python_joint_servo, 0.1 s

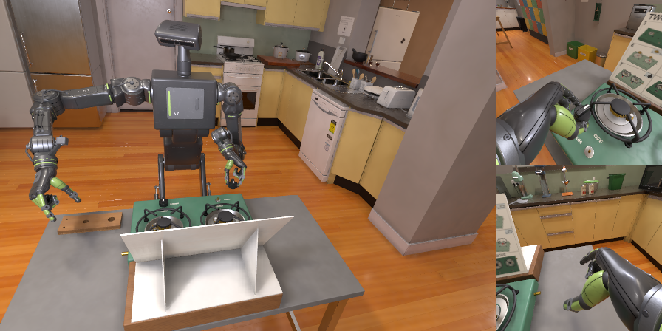R joints 54 79 -64 95 79 -28 58, 552 -402 200, 31 56 -77, 89 -45 3, 57, tips 15 -3 124, 15 96 125, 6 43 74, -10 40 66, -21 39 59. L joints 0 11 -27 139 -30 -96 92, 413 167 159, 57 -28 -77, -47 -88 -3, 17, tips 15 -25 124, 15 -68 125, 6 -45 63, -10 -43 56, -22 -42 51. Torso joints 425. Camera 1334 -94 799, -82 28 -50, 26 96 11
right.servo_j([0.951, 1.379, -1.119, 1.657, 1.371, -0.494, 1.007])
right.gripper.move(0.057)
right.move_thumb(0.015, -0.003, 0.124)
right.move_index(0.015, 0.096, 0.125)
right.move_middle(0.006, 0.043, 0.074)
right.move_ring(-0.010, 0.040, 0.066)
right.move_little(-0.021, 0.039, 0.059)
left.servo_j([-0.001, 0.188, -0.473, 2.428, -0.531, -1.681, 1.603])
left.gripper.move(0.017)
left.move_thumb(0.015, -0.025, 0.124)
left.move_index(0.015, -0.068, 0.125)
left.move_middle(0.006, -0.045, 0.063)
left.move_ring(-0.010, -0.043, 0.056)
left.move_little(-0.022, -0.042, 0.051)
torso.move(0.425)

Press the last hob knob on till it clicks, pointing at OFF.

right.servo_j([0.952, 1.378, -1.119, 1.660, 1.365, -0.496, 1.012])
left.servo_j([0.031, 0.130, -0.551, 2.387, -0.670, -1.753, 1.661])
left.gripper.move(0.001)
left.move_thumb(0.018, -0.055, 0.113)
left.move_index(0.020, -0.039, 0.114)
